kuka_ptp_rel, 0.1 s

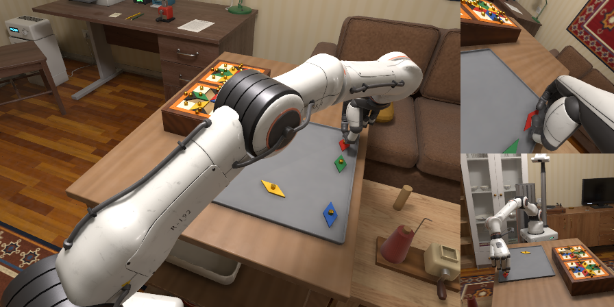R joints 44 54 49 14 61 -72, 709 -482 34, -1 0 -100, 100 -4 -1, 4, tips 25 48 154, 25 86 157, 9 62 105, -14 57 94, -31 56 84. Torso joints 342. Base. Camera -87 -218 578, 77 8 -63, 13 -99 3

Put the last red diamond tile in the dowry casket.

PTP_REL {A1 0.11, A2 0.24, A3 -0.18, A4 0.25, A5 0.06, A6 -0.52}
GRIP(3.9)
